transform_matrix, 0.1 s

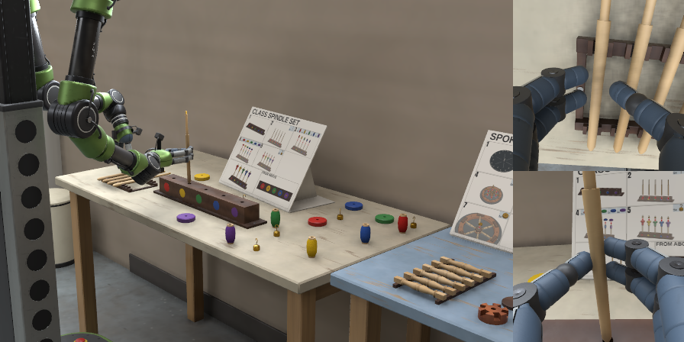R 444 -118 170, 100 -1 2, -1 -100 0, 7, tips 0 -12 145, 12 12 147, -12 12 147. L 462 262 54, 0 0 -100, -7 -100 0, 18, tips 0 18 146, 12 -17 147, -12 -17 147. Base. Camera -1058 -1914 740, 69 68 -26, 70 -71 0
right matrix: -0.016 -0.007 1.000 0.444 0.004 -1.000 -0.007 -0.118 1.000 0.004 0.016 0.170; gripper: 0.007; thumb: 0.000 -0.012 0.145; index: 0.012 0.012 0.147; middle: -0.012 0.012 0.147
left matrix: 0.997 -0.072 0.000 0.462 -0.072 -0.997 -0.002 0.262 0.000 0.002 -1.000 0.054; gripper: 0.018; thumb: 0.000 0.018 0.146; index: 0.012 -0.017 0.147; middle: -0.012 -0.017 0.147
base: 0.000 0.000 0.000

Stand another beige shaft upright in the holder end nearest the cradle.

right matrix: -0.015 -0.008 1.000 0.444 0.005 -1.000 -0.008 -0.120 1.000 0.004 0.015 0.141; gripper: 0.000; thumb: 0.000 -0.005 0.142; index: 0.012 0.004 0.144; middle: -0.012 0.004 0.144
left matrix: 0.997 -0.072 0.000 0.458 -0.072 -0.997 -0.001 0.262 0.000 0.001 -1.000 0.029; gripper: 0.016; thumb: 0.000 0.015 0.146; index: 0.012 -0.014 0.147; middle: -0.012 -0.014 0.147
